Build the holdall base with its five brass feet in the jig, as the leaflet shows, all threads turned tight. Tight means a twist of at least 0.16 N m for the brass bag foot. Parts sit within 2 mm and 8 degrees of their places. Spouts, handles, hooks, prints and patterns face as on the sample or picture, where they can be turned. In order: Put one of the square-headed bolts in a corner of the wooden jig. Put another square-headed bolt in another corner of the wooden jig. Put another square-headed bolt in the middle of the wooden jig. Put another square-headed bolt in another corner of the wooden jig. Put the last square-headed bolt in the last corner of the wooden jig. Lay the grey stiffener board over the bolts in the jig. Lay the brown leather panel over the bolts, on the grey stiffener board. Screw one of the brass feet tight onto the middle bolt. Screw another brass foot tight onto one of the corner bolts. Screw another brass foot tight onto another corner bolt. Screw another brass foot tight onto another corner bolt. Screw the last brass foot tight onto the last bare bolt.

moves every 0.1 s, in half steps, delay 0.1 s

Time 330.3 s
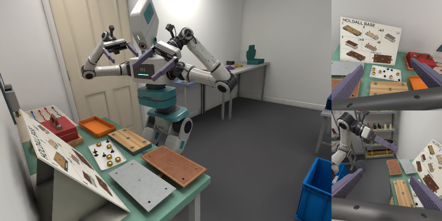C520 R445514506551544426415514450128e360536574 L473526447425550456436466569128e572550472

hold
R500494500 L500496500
R500482500e500482500 L500482500e500482500
R500466500e500466500 L500464500e500464500
R500452500e500454500 L500452500e503450503
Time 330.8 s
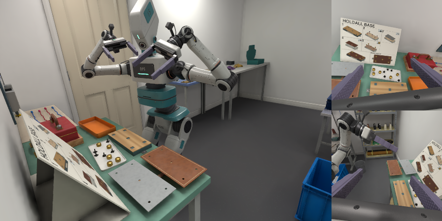C520 R445511506551544426415514450128e360534574 L473524447425550456436466569128e573548472

R500448500e501448499 L500448500e507440504
R500458500e501458499 L500458500e503454503
R500462500e500462500 L500460500e500462500
R500460500e500462500 L500462500e497464500
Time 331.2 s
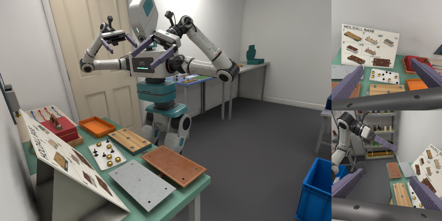C520 R445501506551545426415514450128e360524574 L473513447425550456436466569128e574536472

R500470500e497466503 L500468500e490478493
R501486501 L500486500
hold
hold
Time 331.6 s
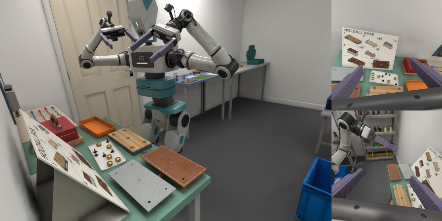C520 R445495506551545426415514449128e360518574 L473508447425550456436466569128e572531471

hold
hold
hold
B500500504
B499500511
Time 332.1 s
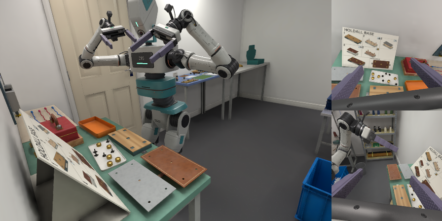C520 R445495506551544426415514450128e360518574 L473508447425550456436466569128e572531472

B497500520
B496500529
B495500538
R501500499 L503500500 B494500545
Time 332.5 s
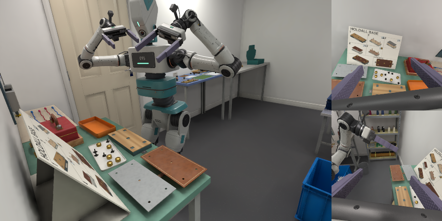C520 R450495505555544429418514445128e361518568 L481508447428550452433466566128e579531477

B494500552
B493499559
B492499565
B491499570
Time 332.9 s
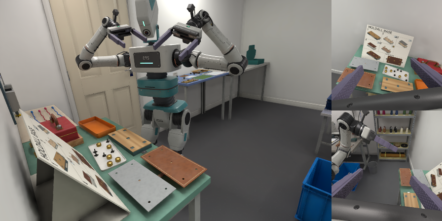C520 R464495502565544439427514433128e366518551 L503508450436550441423466555128e595532495

B491500574
L503500500 B490500577
B490499579
R501500501 B490499581
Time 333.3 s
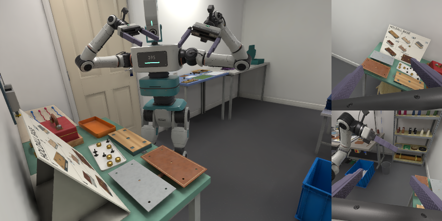C520 R483495503577545455444514418128e377518529 L534508461451550429413466536128e612532525

B490499582
B490499581
B490499579
B491499577
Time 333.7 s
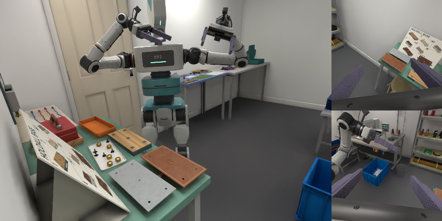C520 R504495509586545475466514407128e395518508 L564508481470550419407466514128e624532562

B491500574
B491500570
B492500564
B493499558
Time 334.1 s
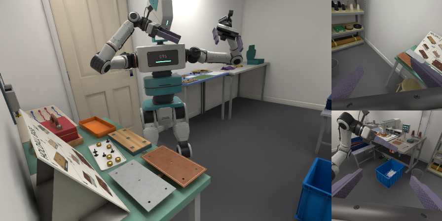C520 R522495518589545495488514402128e416518493 L586508505489550414406466492128e626532597

L497500497 B494499552
R499500499 B494500545
R499500499 B495500537
B496500529
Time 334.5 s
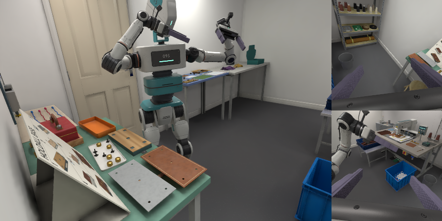C520 R532495528589545510504514401128e432518485 L598508524503550413409466477128e623532622

B498500521
B499500512
R499500499 L500500497 B501500504
B507500501
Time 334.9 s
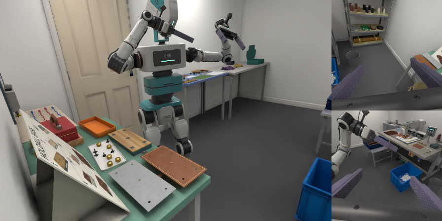C520 R536495532588545516510514402128e439518483 L602508533509550414410466471128e621532633

B516500503
B526500506
B535500509
B543501511
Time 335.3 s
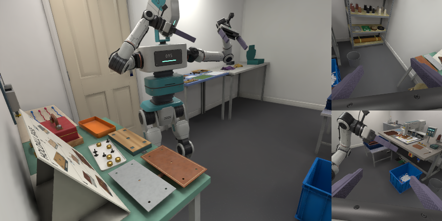C520 R539495527588544516511514402128e443518477 L605508528510550414411466470128e623531629

L500502497 B550501513
B557501514
B562501516
B565501516
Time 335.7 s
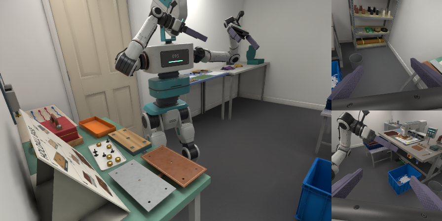C520 R551495510587544520515514402128e457518456 L617508514513550414412466467128e631531615

B567501517
B568501517
B568501517
B566501517
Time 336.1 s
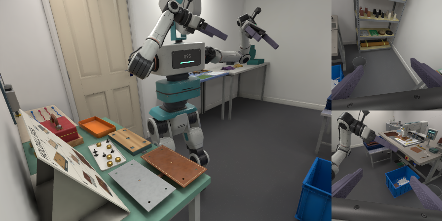C520 R569495487586544524520514403128e477518429 L634508494517550415414466463128e643531596

B563501516
B559501515
B554500513
B547500512
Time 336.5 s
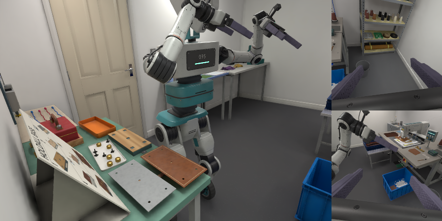C520 R587495466585545529525514404128e497518403 L651508476521550416416466458128e655531578

B539500510
B531501508
B522500505
B512500503
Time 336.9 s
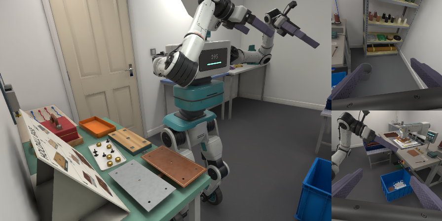C520 R599495453584545531528514405128e511518388 L663508465524550417417466456128e663531568

B504500500
B500500494
B500500487
B500500479
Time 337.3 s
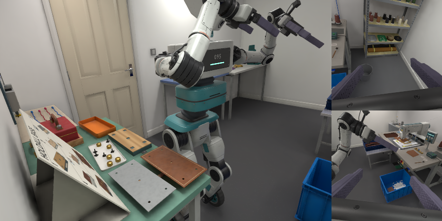C520 R600495451584545531528514405128e513518385 L665508463524550417417466456128e665531565

L500500497 B501500471
B502500463
B502500456
R500500497 L500500497 B502500449
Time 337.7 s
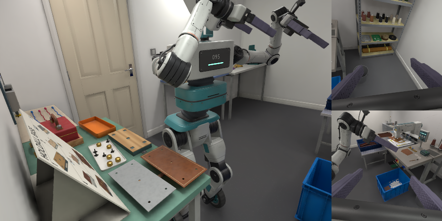C520 R595495445586544524519514403128e503518388 L660508452517550415413466463128e670531554

B502500444
B502500438
B502500433
L499500499 B502500428
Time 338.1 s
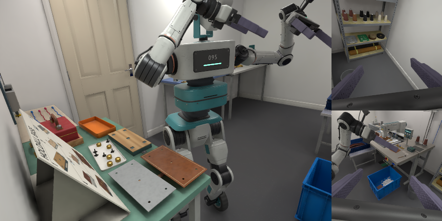C520 R585495436589544509503514401128e484518395 L650508431502550414408466478128e676531531

B502500425
B502500422
B503500419
B503499418
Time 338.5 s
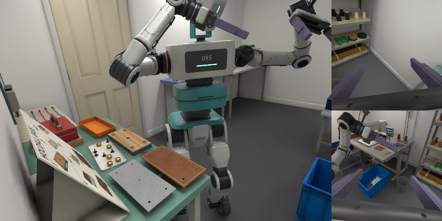C520 R568495427589544489480514403128e461518410 L631508408483550415406466499128e679530499

R499500499 B503499417
B502500417
B502500418
B502500420
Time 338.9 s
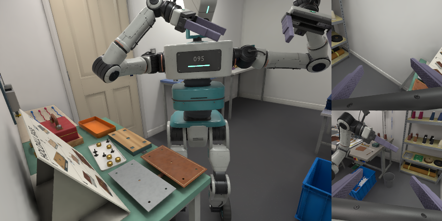C520 R547495421583544467457514411128e439518431 L603508387462550422409466523128e673530463

B503500422
B502500424
B502500428
R501500501 B502500433
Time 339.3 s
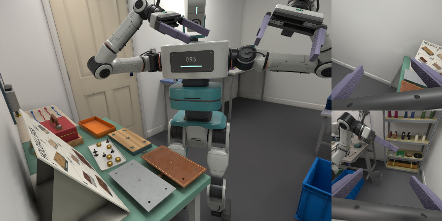C520 R528495421573544448437514424128e425518457 L574508374445550434417466544128e660530432

B502500438
B502500444
L501500501 B502500450
B501500457
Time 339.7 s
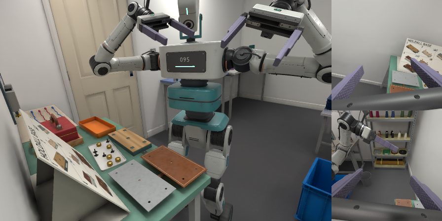C520 R512495424562544435423514437128e418518479 L548508369433550445427466559128e644530409

B501500464
B501500471
B501500478
R501500499 L501500499 B500500486
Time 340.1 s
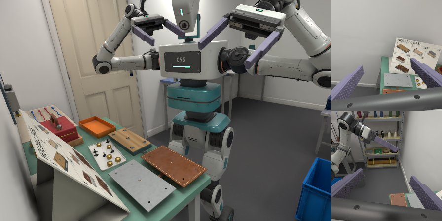C520 R503495427554544428417514446128e416518492 L533508369427550453434466567128e632531398

L503500500
R503500500
hold
L500500500
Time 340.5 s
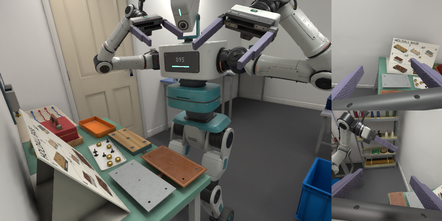C520 R502495428552544427415514449128e416518495 L530508369426550455436466569128e629531395

hold
hold
hold
Le506492505
Le516488512
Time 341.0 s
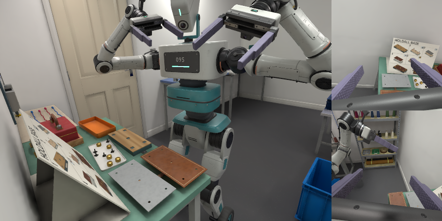C520 R502495428552544427415514448128e416518495 L530508369426550455436466569128e629531395

Le517488514
Le513486512
Le512488511
R493502504500500500460 L494506497500502500460
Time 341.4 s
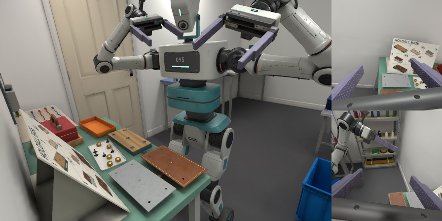C520 R502495428552544427416514448128e416518495 L530508369426550455435466569128e632528398

R479508511501502501460 L487518491499504499460
R457514520503506503460 L475536480496506496460
R433522530503508503500 L459556470496512493500
R416528540504508504460 L449570463494514492461e506484505
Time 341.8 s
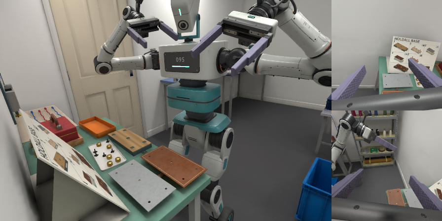C520 R495497431549546426414514451113e414520499 L526514366425551457438469572105e633529398

R407534541504508504460 L445578462493516490500
R405536543503510506460 L445586465493518490500
R405540540504510507460 L448592468493518490500
R405544537506508505472 L455596472493518490500
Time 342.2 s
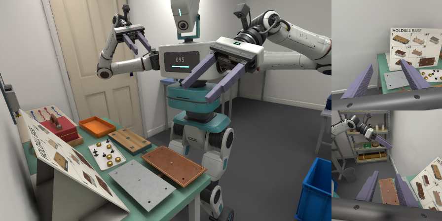C520 R475505441542549424410512458034e409529518 L514532358424555465446477581076e635520400

R408552534506508505500 L461600480491520489500
R410560531506510505500 L467604488491520489500
R416566528504510504500e521544594 L476606497491522489500
R422574525503510506500e530544588 L485608505491522489500
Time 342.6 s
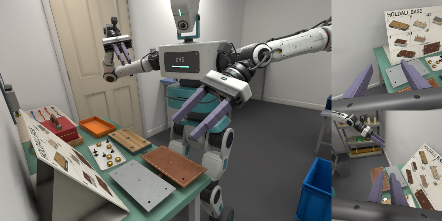C520 R455517448536553423407510464017e410538540 L506554355424559472457487589076e629502398

R427580522506508505500e532542577 L493610513491522489500
R433586519506508505500e536542561 L501606523491522489500
R438594513504510504500e541554547 L506602525491520489500
R445598509504510504500 L508586524493516490500
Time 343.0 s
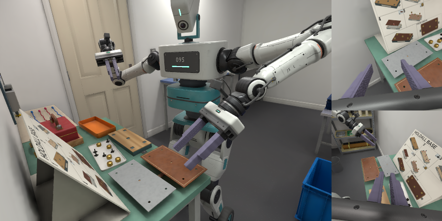C520 R440534453529556422405508470017e417548557 L505577358425564481472496596076e621501392

R451600506506510505500 L508562518496512493500
R453602503506510505500 L506538511498506496500
R459604500506510505500 L504516504500502497500
R462604494506510505500 L501502501
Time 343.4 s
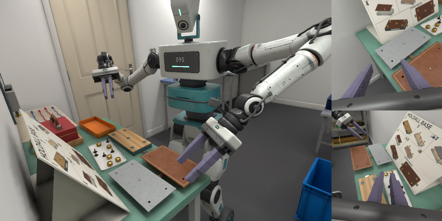C520 R429556454522559422403505477017e427561563 L507589362427566485479500598076e616502388

R459602489504510504500
R454600485504508504500 L500500500
R451598482503508506500e525532494
R450594480503508506500e521530487
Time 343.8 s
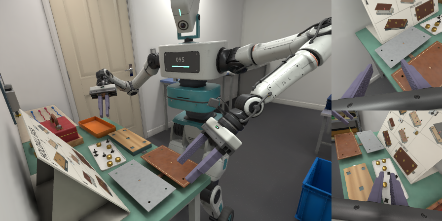C520 R419578451515562423402503483017e435569565 L507589362427567485479500598076e616502388

R451588479504508504500
R457574482504508504500
R467554486503506503500
R480532492501504501500
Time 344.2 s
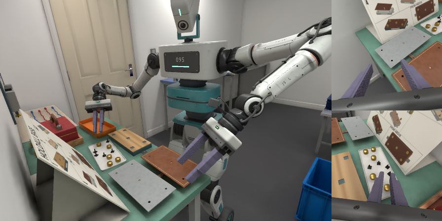C520 R410596447510564424401501488017e438574562 L507589362427567485479500598076e616502388

R491514497
hold
hold
hold
R501502487
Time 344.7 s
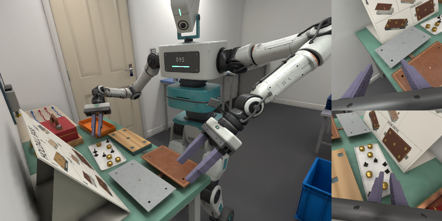C520 R408599447508564424401500489017e439575561 L507589362427567485479500598076e616502388

R502508472
R503516453
R502524442499502501500
R503530448
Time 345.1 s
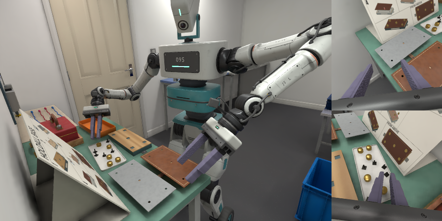C520 R408601441509564424401500489017e437577556 L507589362427567485479500598076e616502388

R503536465
R502532480
R501526490
R500514497
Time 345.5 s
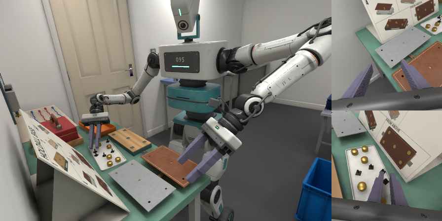C520 R408608433508564424401500490017e438580549 L507589362427567485479500598076e616502388

hold
hold
hold
R500500500500500500484
hold
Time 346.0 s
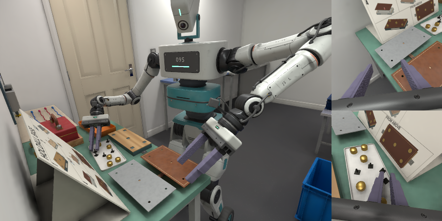C520 R408610432507564424401500490017e439581549 L507589362427567485479500598076e616502388

hold
hold
R500498500
R500484500e498500496
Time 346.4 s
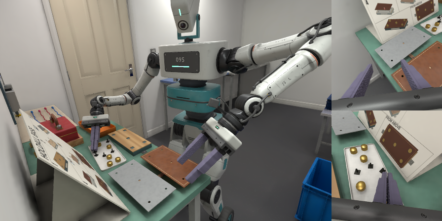C520 R408610432507564424401500490003e439581549 L507589362427567485479500598076e616502388

R501468501e494496497
R506450511503502500500e489488506
R511440527504506501500
R522458553510512501500
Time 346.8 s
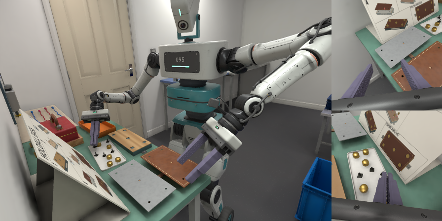C520 R409601434506565424400499491003e437580549 L507589362427567485479500598076e616502388

R532484580514516500500
R537500592516520501500e527484577
R538506594516520501500e535486574
R535510585516518501500e538488565
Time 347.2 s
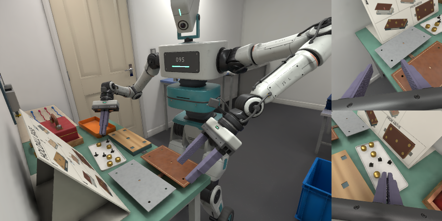C520 R416598451496572431400499505003e440576562 L507589362427567485479500598076e616502388

R529518574514516500500
R519526547508510500500
R509530522
R502520507
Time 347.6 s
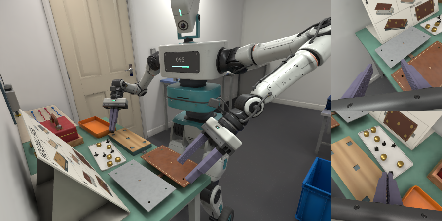C520 R422602464489577437401498514003e449574574 L507589362427567485479500598076e616502388

R500508500501500499500
hold
R500500500
hold
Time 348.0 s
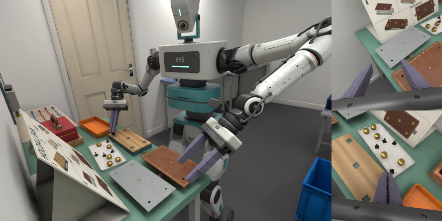C520 R422604464490578438401498514003e450574575 L507589362427567485479500598076e616502388

R499506501
R499512501
R500510497
R500504492499500501500
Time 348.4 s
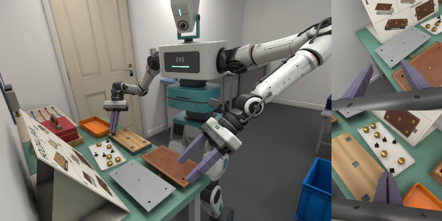C520 R422605464490577438401498514003e451574575 L507589362427567485479500598076e616502388

R500504494496500502500
R501502499489500500500
R500502500482500499500
R501500501477500501500
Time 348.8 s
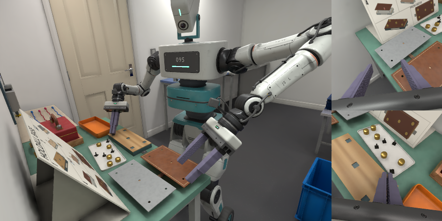C520 R422605464489574433401498514003e453575576 L507589362427567485479500598076e616502388

R501500501480500501500
R501500501486500500500
R499500501
R500502503
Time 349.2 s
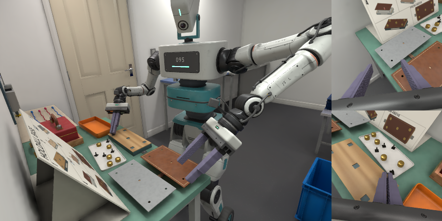C520 R422605464489564424401500514003e463576581 L507589362427567485479500598076e616502388

hold
hold
hold
R500502500500500500513
hold
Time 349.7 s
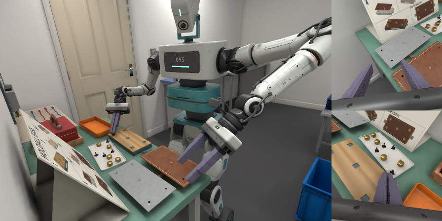C520 R422605465489564424401499514003e464575582 L507589362427567485479500598076e616502388

hold
hold
hold
hold
R500496500
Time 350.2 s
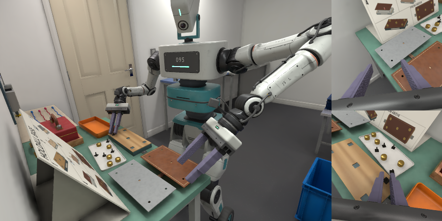C520 R422606465489564424401500514016e464576582 L507589362427567485479500598076e616502388

R500482500
R498468496500498500500
R490464482500486500500
R480468465500474500500
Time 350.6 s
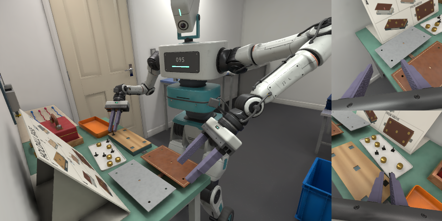C520 R422601464490564424401499512016e462575581 L507589362427567485479500598076e616502388

R474482454500466500500
R473494450500462500500
R472500451500462500500
R470502453500462500500
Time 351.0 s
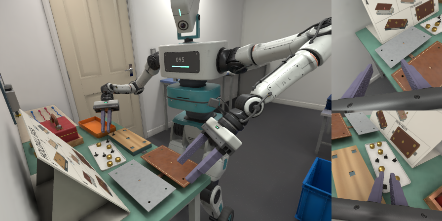C520 R416598454510564424401500486016e443570574 L507589362427567484479500598076e616502388

R472502454500462500500
R472500454500462500500
R472500454500464500500
R473500458499468501500
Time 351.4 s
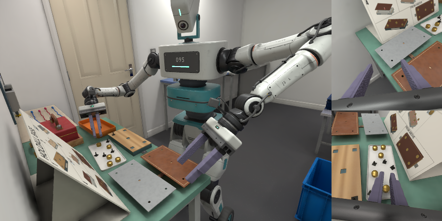C520 R410599444532564431409500458016e429569556 L507589362427567484479500598076e616502388

R479500470500476503500
R487498479501484501500
R493500490500492500500
R497500497
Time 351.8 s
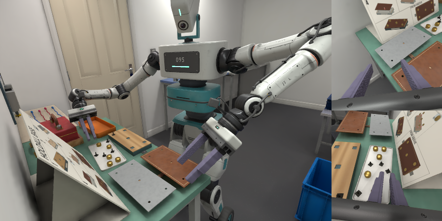C520 R406598438543564437418500443016e423568539 L507589362427567484479500598076e616502388

hold
hold
R505506489
R513512477
